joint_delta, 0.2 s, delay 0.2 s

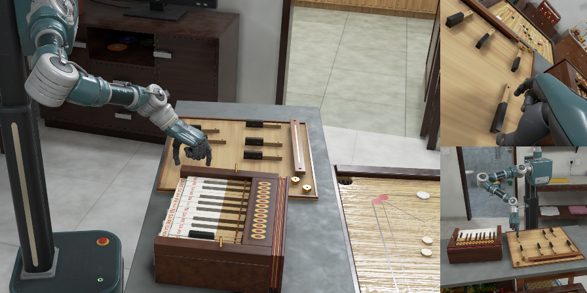R joints 41 84 -74 122 21 -51 82, 439 -343 61, 6 -3 -100, 97 -25 6, 49, tips 15 3 124, 15 91 125, 6 43 74, -10 40 66, -21 39 60. Torso joints 728. Base. Camera 311 -1855 960, 12 86 -49, 99 -12 2

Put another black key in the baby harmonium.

R483487491478479528512501t499499500i500501500m500500499r500500500l500500500 B500500500
